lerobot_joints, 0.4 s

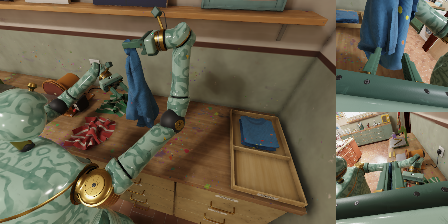R joints 116 32 -30 61 -87 116 -67, 504 -179 527, -8 98 -17, 100 8 0, 5. L joints 91 6 -45 68 148 -96 -22, 526 -98 272, -36 -88 -30, -92 38 0, 44. Torso joints 219. Base. Camera -17 -499 738, 70 22 -68, 29 -96 -1
{"right_j1.pos": 115.7, "right_j2.pos": 32.1, "right_j3.pos": -29.8, "right_j4.pos": 61.0, "right_j5.pos": -86.8, "right_j6.pos": 115.7, "right_j7.pos": -66.8, "right_grip.pos": 5, "left_j1.pos": 91.5, "left_j2.pos": 5.9, "left_j3.pos": -45.3, "left_j4.pos": 68.0, "left_j5.pos": 148.3, "left_j6.pos": -95.7, "left_j7.pos": -21.5, "left_grip.pos": 40, "t1.pos": 218.9, "forward.pos": 0.0, "left.pos": 0.0, "turn_left.pos": 0.0}

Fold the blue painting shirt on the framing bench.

{"right_j1.pos": 115.8, "right_j2.pos": 32.0, "right_j3.pos": -29.8, "right_j4.pos": 61.0, "right_j5.pos": -86.8, "right_j6.pos": 115.7, "right_j7.pos": -66.7, "right_grip.pos": 6, "left_j1.pos": 90.5, "left_j2.pos": 2.6, "left_j3.pos": -46.2, "left_j4.pos": 68.2, "left_j5.pos": 144.3, "left_j6.pos": -92.2, "left_j7.pos": -22.3, "left_grip.pos": 35, "t1.pos": 218.9, "forward.pos": 0.0, "left.pos": 0.0, "turn_left.pos": 0.0}
